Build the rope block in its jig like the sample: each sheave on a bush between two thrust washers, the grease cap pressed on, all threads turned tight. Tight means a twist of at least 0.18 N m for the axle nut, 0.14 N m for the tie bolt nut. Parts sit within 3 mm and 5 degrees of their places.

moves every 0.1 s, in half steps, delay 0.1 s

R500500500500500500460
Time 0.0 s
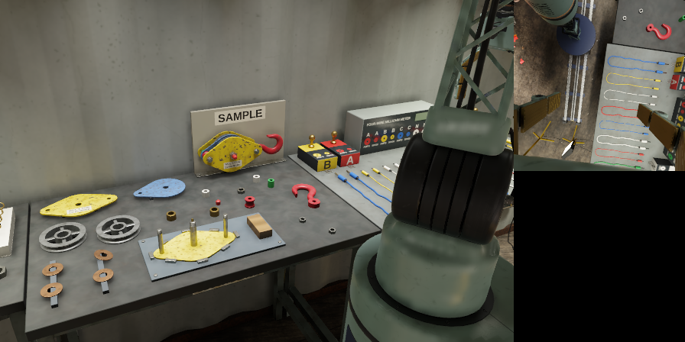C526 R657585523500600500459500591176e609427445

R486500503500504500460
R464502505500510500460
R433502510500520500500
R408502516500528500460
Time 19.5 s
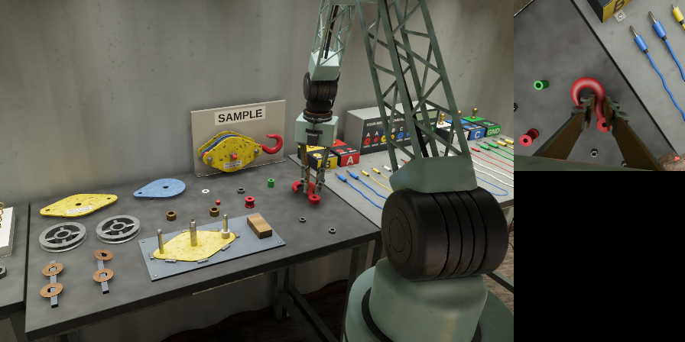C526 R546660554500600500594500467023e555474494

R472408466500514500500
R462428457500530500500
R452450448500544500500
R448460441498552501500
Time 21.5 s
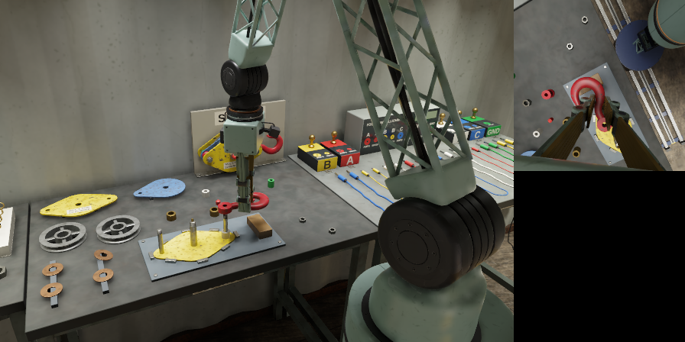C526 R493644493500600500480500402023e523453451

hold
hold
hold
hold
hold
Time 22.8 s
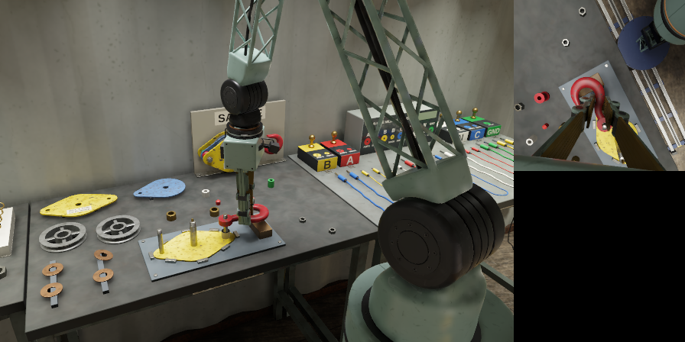C526 R493655493501600503479503402023e515459459

R500528500
R501514497
R500502500
R500500500
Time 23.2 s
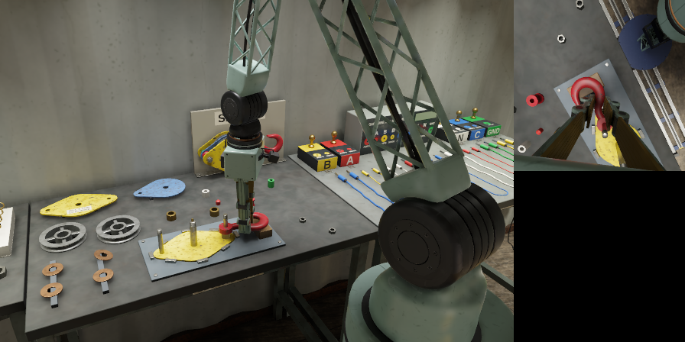C526 R493660493501600503479503402023e513462462

hold
hold
hold
R500502500500500500515
hold
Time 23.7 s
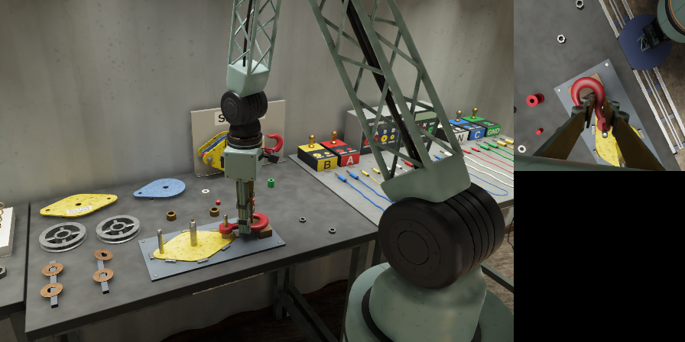C526 R493660493501600503479503402023e513462462

R500500500
R500496500
R500474500
R500452500
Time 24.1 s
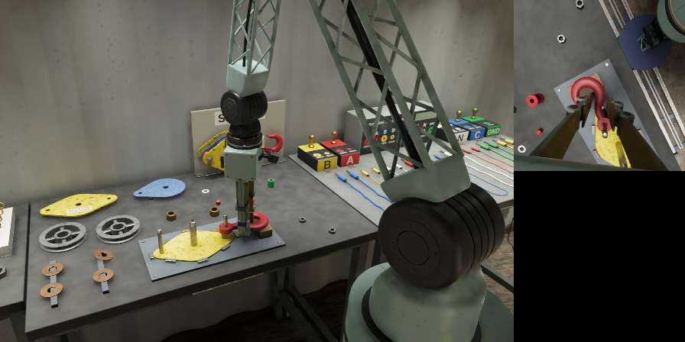C526 R493659493501600503480503402038e514461461

R496428506
R490422519
R473436547498498501500
R458458576498496501500
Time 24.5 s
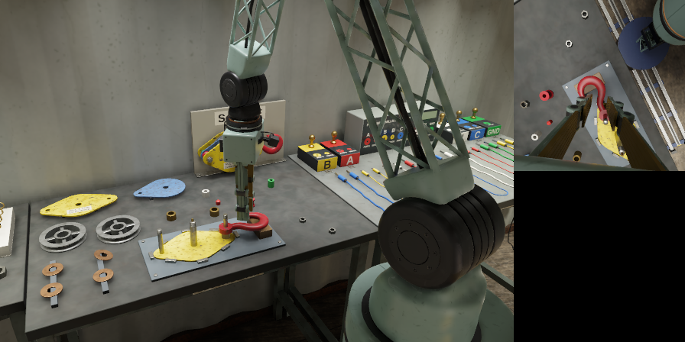C526 R492644496501600503480503402038e521453452

R445484598497496499500
R442498601498496501500
R441508604500496500500
R443512603501496502500
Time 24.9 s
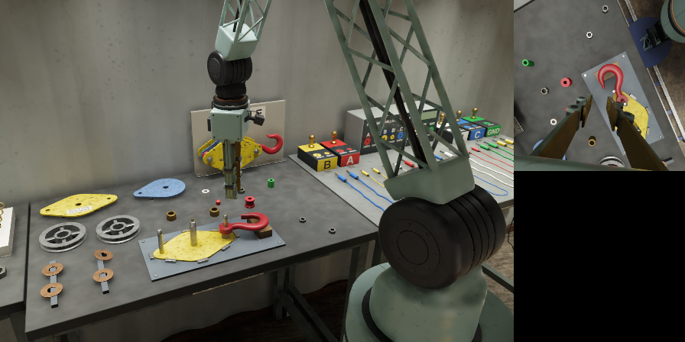C526 R481641515501600501483501402038e517460461

R443514603503496501500
R441518604503496503500
R440522602503494503500
R443528599503494503500
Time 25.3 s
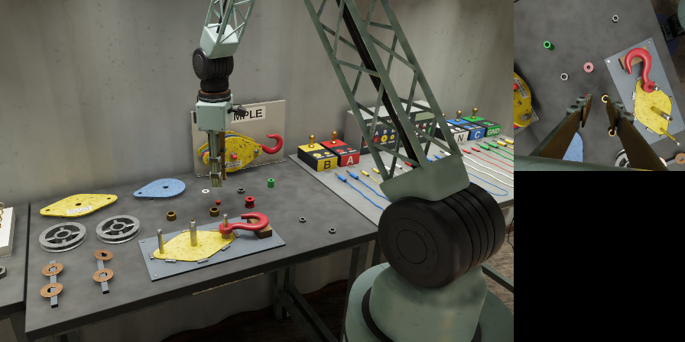C526 R469644535501600499486499401038e510471474

R451540589503496503500
R460550575503496503500
R475548548
R488538524
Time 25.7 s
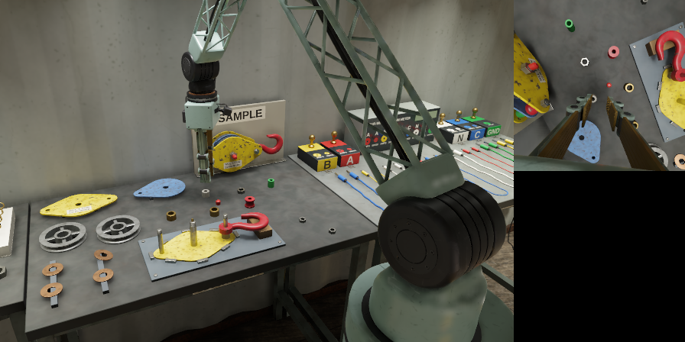C526 R459653553502600498489498401038e504484485

R496518506
hold
hold
hold
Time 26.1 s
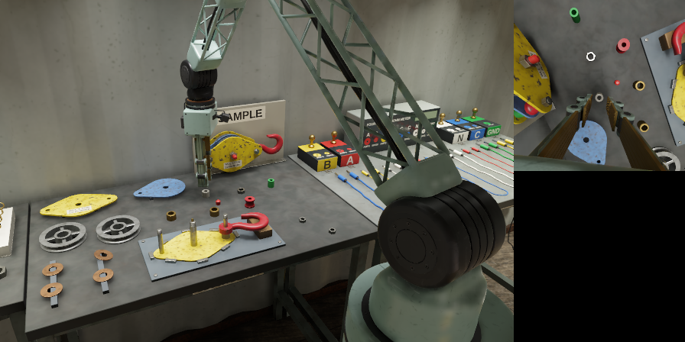C526 R458655554500600500489500401038e503485486

hold
hold
hold
R500520500
R501538502
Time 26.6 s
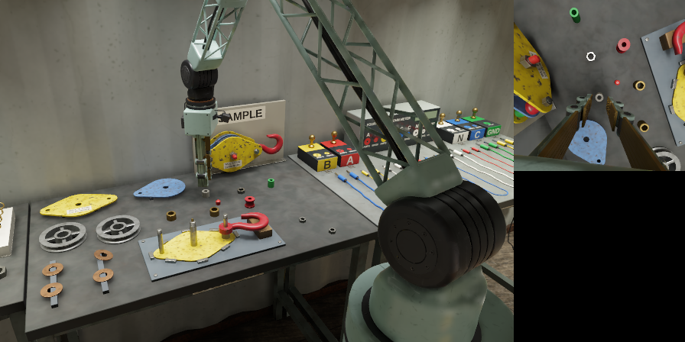C526 R458656554500600500489500401038e503486486

R501548502
R502542499
R500532500
R500524500
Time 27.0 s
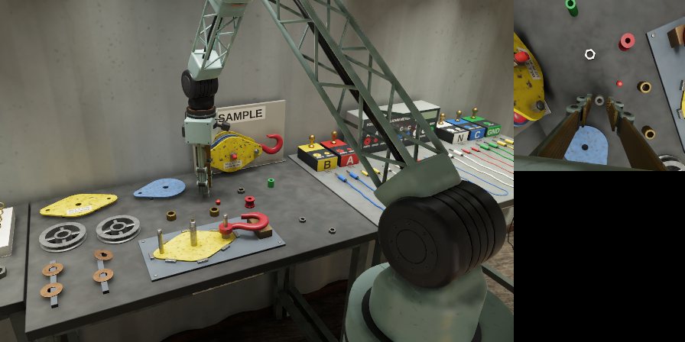C526 R459665554500600500489500401038e501491490

hold
R500504500
hold
hold
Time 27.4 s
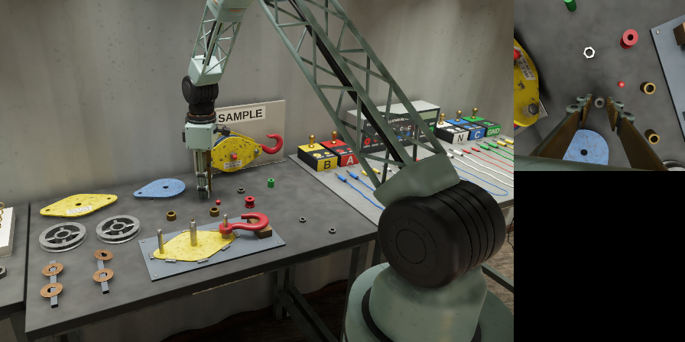C526 R459667554500600500489500401038e500492491

R500500500500498500472
hold
R500500500500500500500
hold
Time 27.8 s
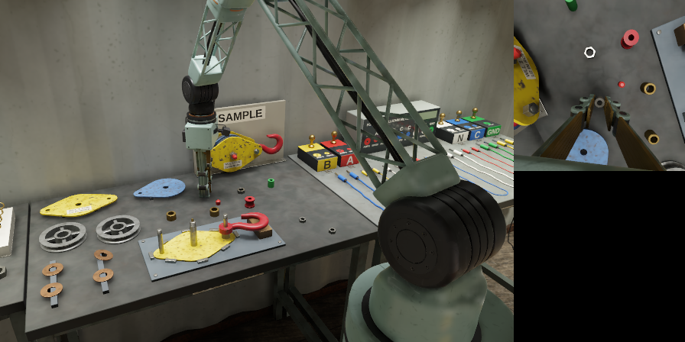C526 R459667554500600500490500401023e500492490

hold
hold
R500488500
R499464498
R503432490
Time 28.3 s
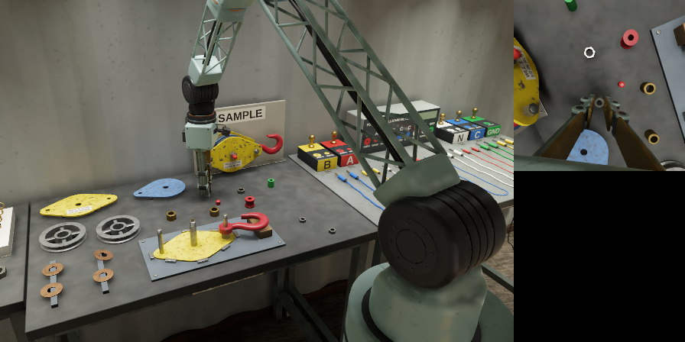C526 R459664554500600500490500401023e501490489

R509406477
R515404460498488501500
R518418446497464499500
R521442432497442497500
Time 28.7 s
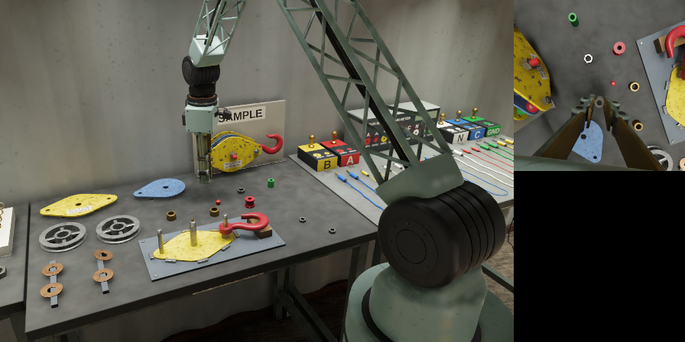C526 R461646547499600501501501400023e508476478

R525458420497428497500
R531472407497422497500
R533482395497422499500
R535490390497422499500
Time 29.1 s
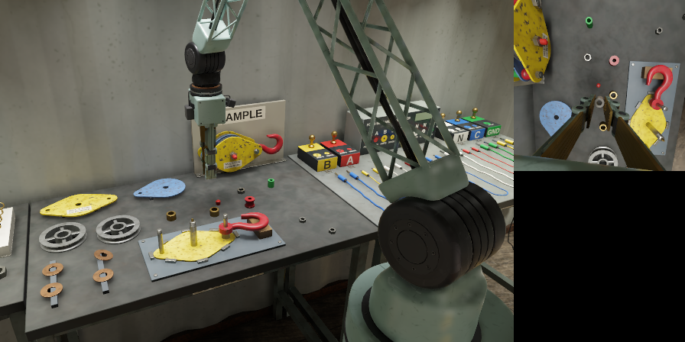C526 R467639528499600502552502414023e512464465

R536496388497422497500
R536500388496422495500
R536502386494424496500
R535504395495428498500
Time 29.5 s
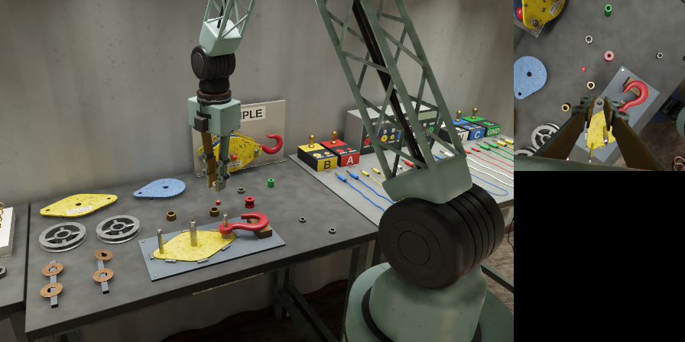C526 R474638505499600502589501455023e516456452

R530510410495436498500
R523518436495450498500
R511522466495472498500
R504518488497488499500
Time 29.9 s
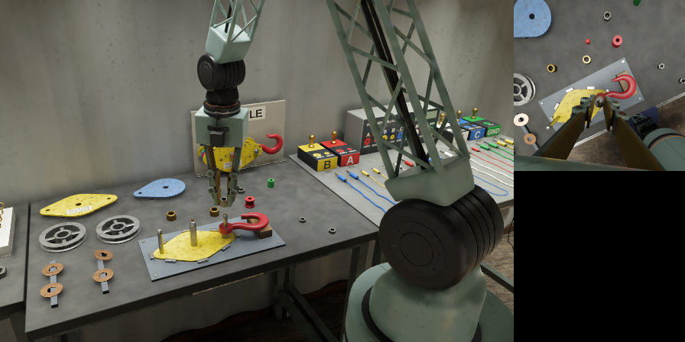C526 R479641491500600501599501489023e516453447

hold
hold
hold
hold
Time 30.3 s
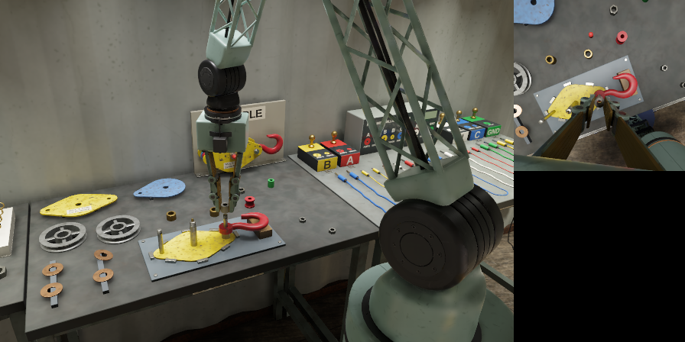C526 R479642491500600500599500490023e516454448

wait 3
R500510500
R499522498
R500530500
R500532500
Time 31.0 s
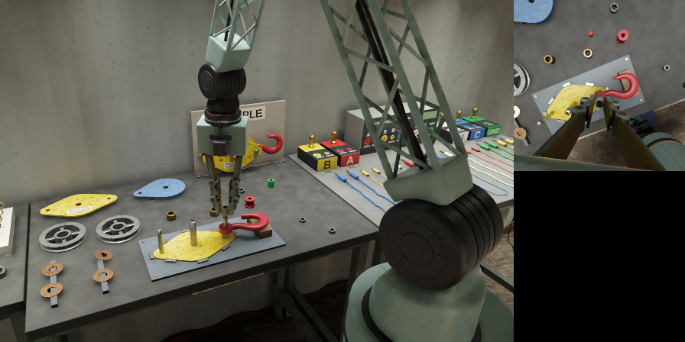C526 R479646491500600500599500490023e513456451

R500536500
R500540500
R500532500
R500518500
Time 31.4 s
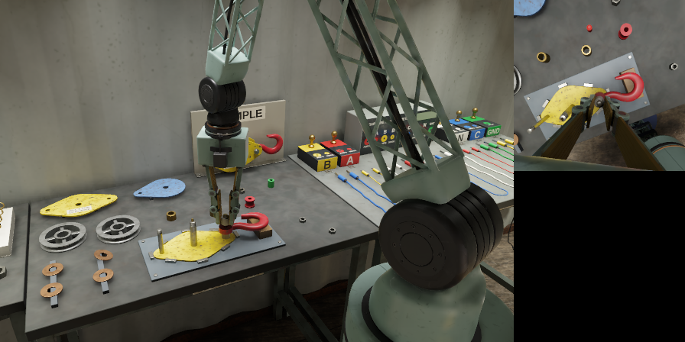C526 R479654491500600500599500490023e509460456

hold
R500502500
hold
hold
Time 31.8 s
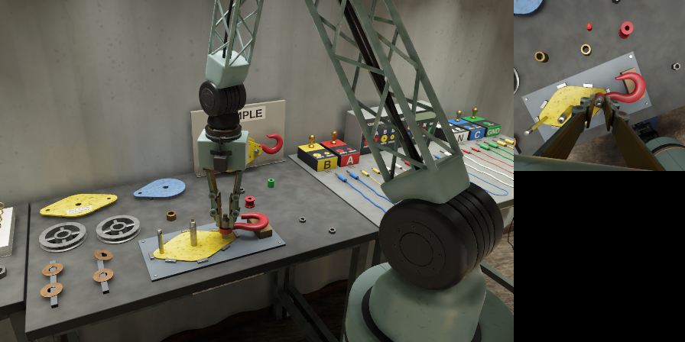C526 R479654491500600500599500490023e509461456

hold
R500502500500500500513
R500500500
hold
R500492500
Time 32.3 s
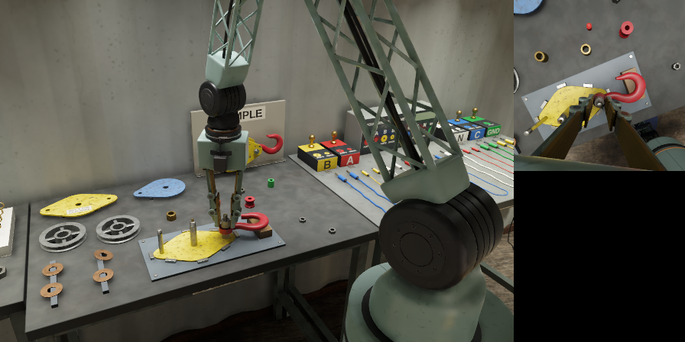C526 R479654491500600500599500490036e509461456

R500474500
R501454504
R511442524
R521442550
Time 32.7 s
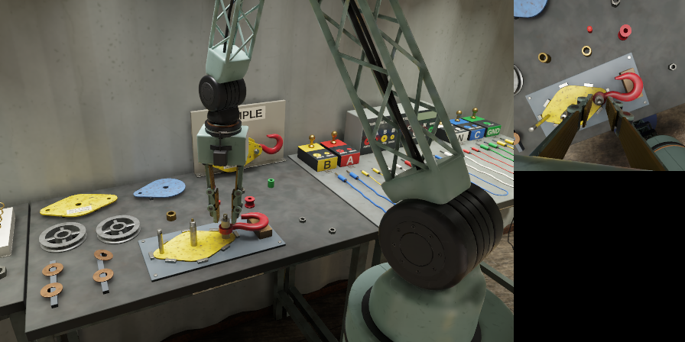C526 R479648491500600501600500490036e514456452

R532460578
R541480596
R545500607
R547506606
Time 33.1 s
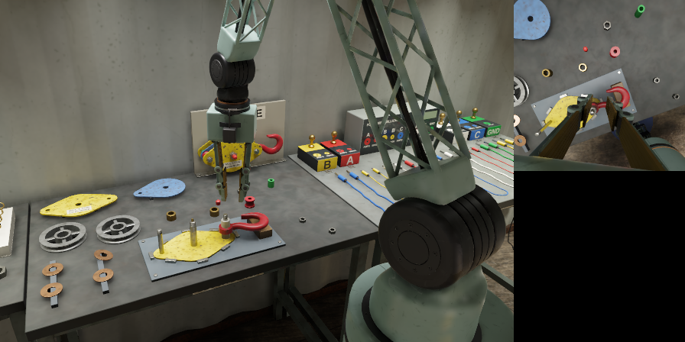C526 R486641508499600500600501490036e522456458

R547508606
R548510608
R548510608
R546510609
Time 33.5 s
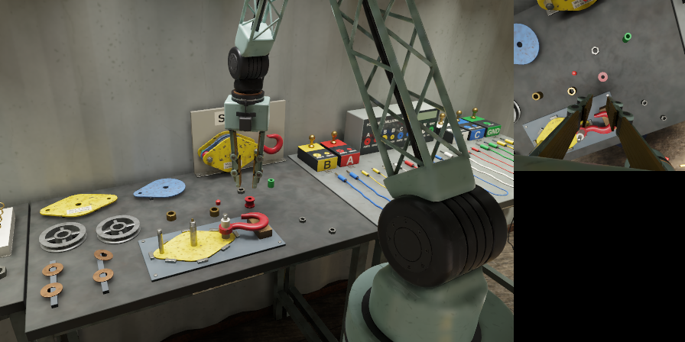C526 R497642532499600499600501490036e528462471

R546512609
R547516606
R547520606
R545524603
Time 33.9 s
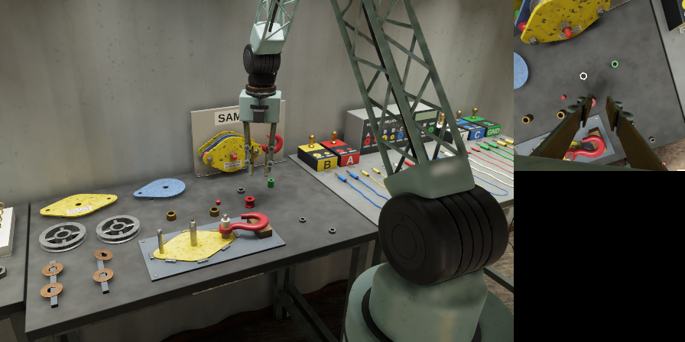C526 R506645554499600498600501490036e533470484

R541532596
R535540581
R522540554504502499500
R513532527
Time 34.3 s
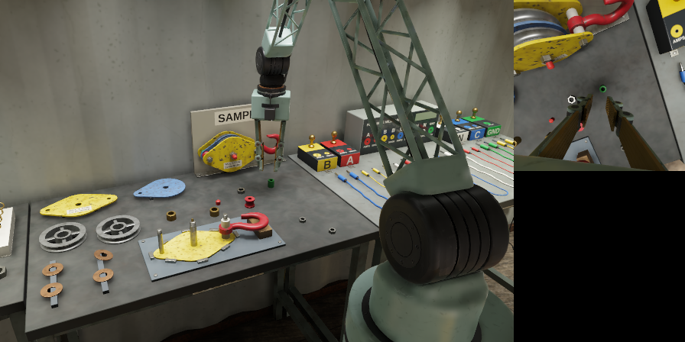C526 R513651570499600498599501490036e537480496

R504518509
hold
hold
hold
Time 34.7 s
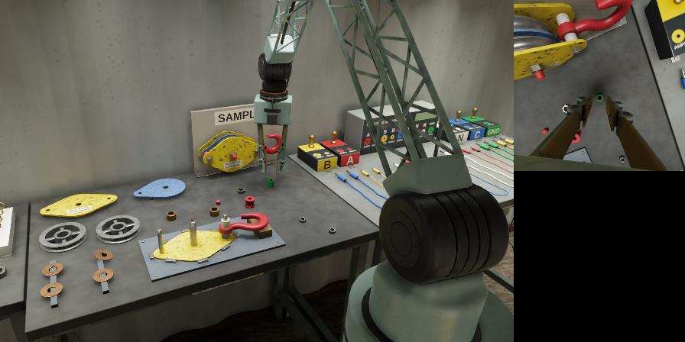C526 R514654572500600500599500489036e537481497

hold
hold
hold
R500514500
R500528500
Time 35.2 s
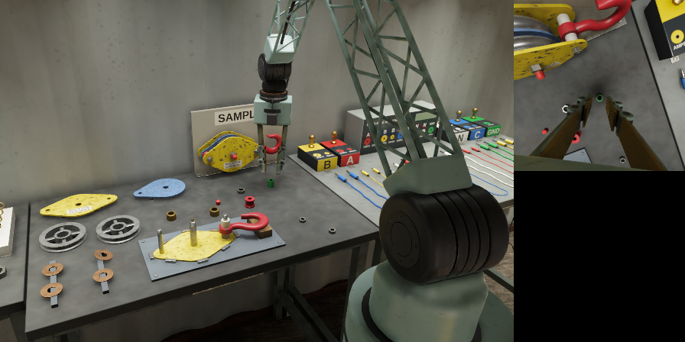C526 R514654572500600500599500489036e536481497

R500538500
R501536502
R501534502
R500534500
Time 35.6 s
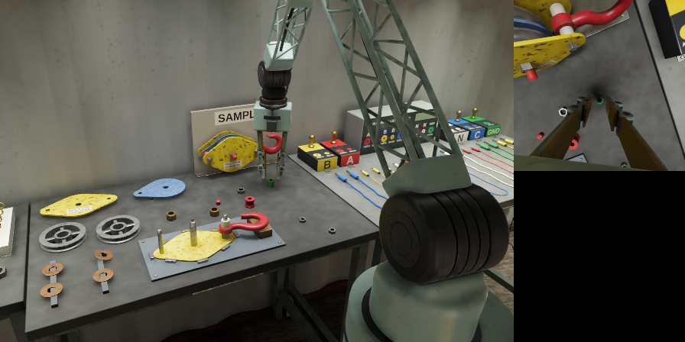C526 R514661572500600500599500489036e535486501

R500524500
R500514500
hold
hold
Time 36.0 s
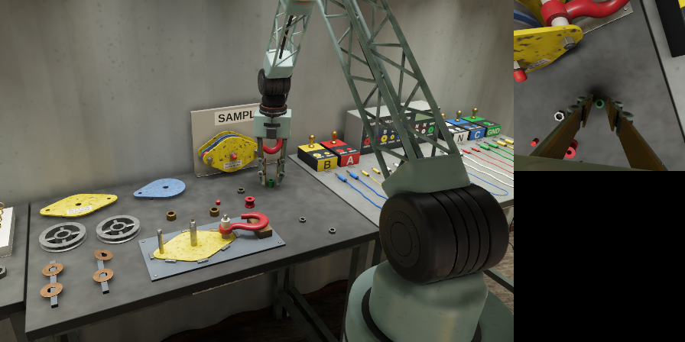C526 R514666572500600500599500489036e535488503

R500500500
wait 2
R500500500500498500473
hold
R500500500500500500500
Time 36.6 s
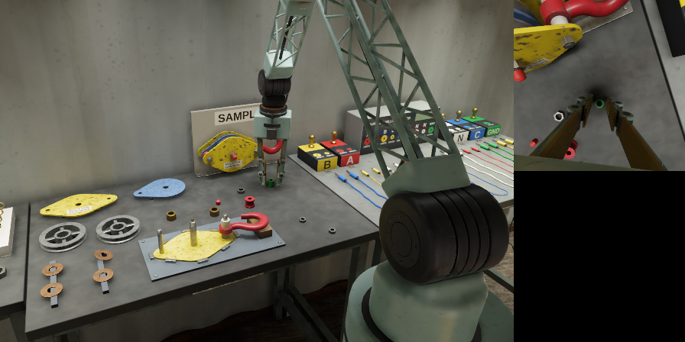C526 R514666572500600500599500490036e535488503

hold
hold
hold
hold
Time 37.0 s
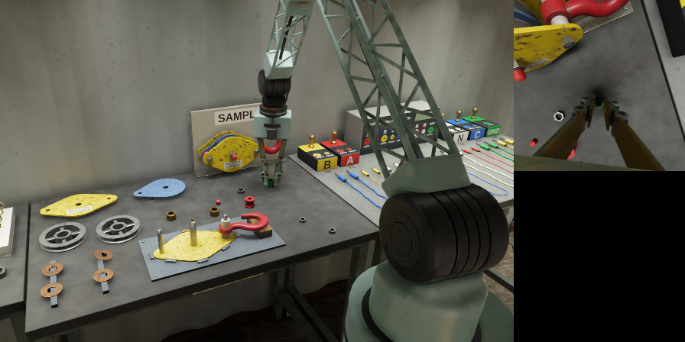C526 R514666572500600500599500490021e535488503

hold
R500490500
R499468498
R495440491
R486416480
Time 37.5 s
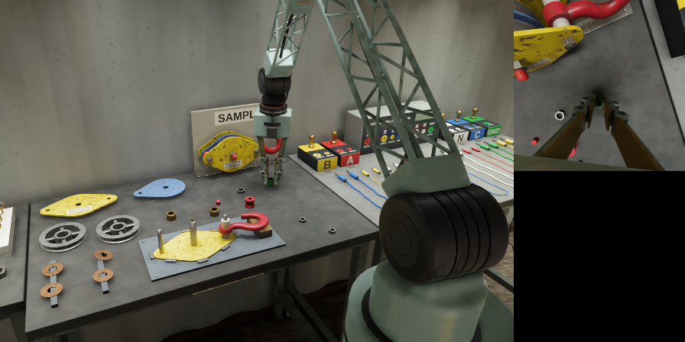C526 R514662572500600500599500490021e535484500

R471412464
R458420445
R446440431
R440454420
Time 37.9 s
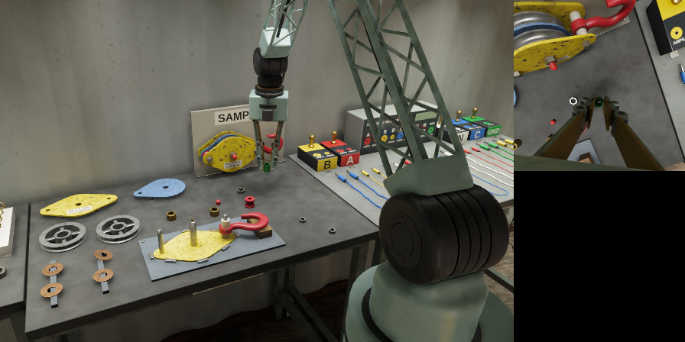C526 R507645563500600501599501490021e533471486

R436468417
R435478413
R433486414
R433492414
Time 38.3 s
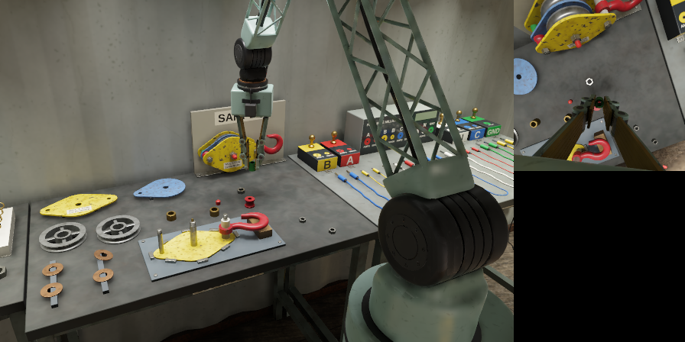C526 R492638543500600502599500490021e526464473

R432494412
R434498410
R432500412
R432502412
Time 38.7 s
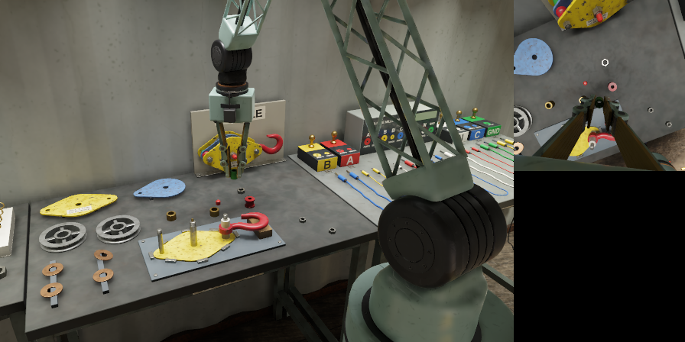C526 R480638527501600502599499490021e518460463

R432502412
R432502412
R432500412
R432500412
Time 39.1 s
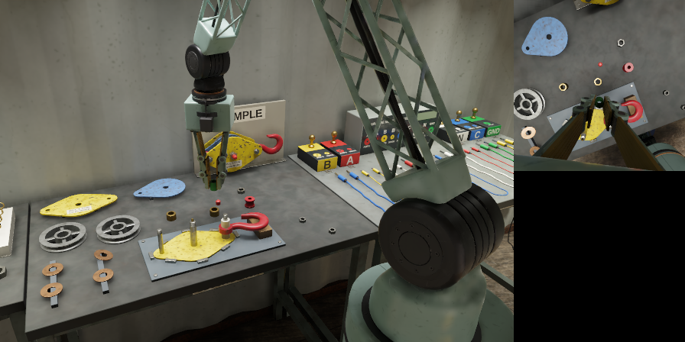C526 R465638507501600502599499490021e510458453

R432500410
R432502410
R432502412
R432502412
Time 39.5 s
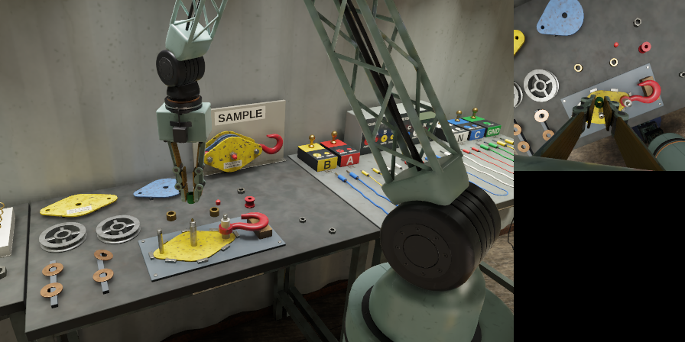C526 R451638489501600502599499490021e502457443

R436506417
R442510426
R458516445
R476522471
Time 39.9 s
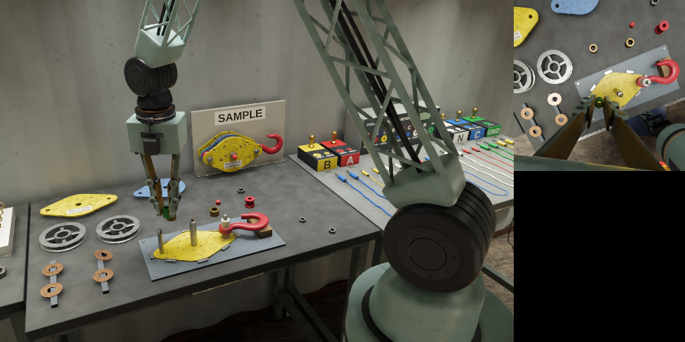C526 R439639474501600502599499490021e495458435

R491520488
hold
R500502500
hold
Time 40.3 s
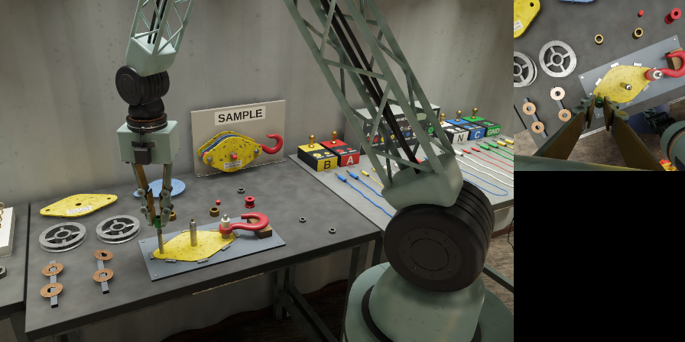C526 R438642473500600500599500490021e493459436

hold
hold
hold
hold
R500510500
